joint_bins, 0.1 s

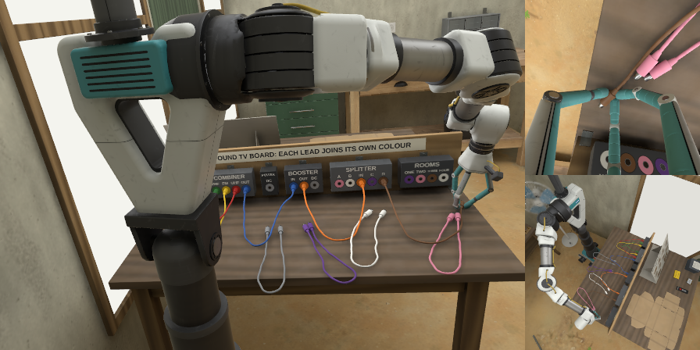R joints 77 55 -112 57 112 -45 -93, 624 -573 13, 23 11 -97, 4 99 13, 9, tips 0 -13 199, 7 7 198, -5 7 197. Torso joints 486. Base. Camera -497 -338 616, 87 29 -40, 27 -96 -11

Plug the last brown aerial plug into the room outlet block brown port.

129 128 128 129 128 128 128 10 128 127 128 128 128 128 127 128 128 128 128 128 128
